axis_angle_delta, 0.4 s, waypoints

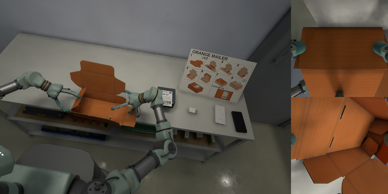R 548 -183 877, 2 76 -65, 18 64 75, 142, tips 0 -80 148, 71 41 147, -71 40 147. L 521 102 874, -4 -80 -60, 88 26 -40, 118, tips 0 65 147, 57 -33 147, -61 -35 146. Base. Camera 46 -313 1754, 55 0 -84, 13 -99 9

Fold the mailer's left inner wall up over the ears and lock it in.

right position: -2.0 -0.3 -0.6; rotation: 0.43 -0.76 0.48 17.0; thumb: 0.0 -0.7 -0.3; index: 0.0 0.0 0.0; middle: 0.0 0.1 0.0
left position: 0.1 -1.1 -0.6; rotation: 0.99 -0.11 -0.01 3.3; gripper: 10.9; thumb: 0.0 -0.1 0.0; index: -0.3 0.2 0.0; middle: 0.7 0.4 0.1
base: 0.0 0.0 0.0
